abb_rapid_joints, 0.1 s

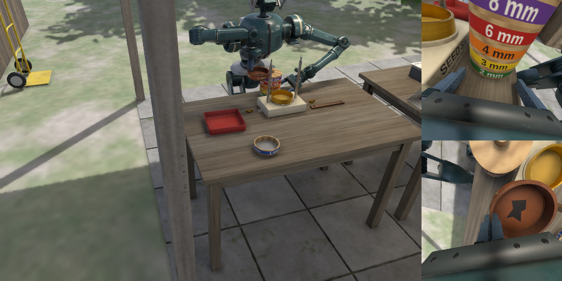R joints 118 53 -96 136 -66 90 -37, 287 -171 212, -1 0 -100, 87 50 -1, 4. L joints 54 66 -101 130 -61 15 -77, 259 55 24, 0 -90 -43, -100 -1 0, 110. Torso joints 307. Base. Camera 1970 -870 1014, -78 21 -59, 27 96 -2
T_ROB_R: MoveAbsJ [117.6,53.1,-95.8,136.4,-66.3,89.7,-37.4], vmax, fine, tool0;
T_ROB_R: g_MoveTo 3.8;
T_ROB_L: MoveAbsJ [54.3,65.5,-100.7,129.8,-60.8,15.2,-76.6], vmax, fine, tool0;
T_ROB_L: g_MoveTo 110.0;
Set_torso [307.4];
Set_base [0.0,0.0,0.0];

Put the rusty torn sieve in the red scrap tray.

T_ROB_R: MoveAbsJ [115.4,62.2,-98.1,134.4,-71.2,92.6,-48.0], vmax, fine, tool0;
T_ROB_R: g_MoveTo 0.0;
T_ROB_L: MoveAbsJ [54.3,65.5,-100.6,129.8,-60.8,15.2,-76.6], vmax, fine, tool0;
Set_base [-0.1,-0.1,0.0];
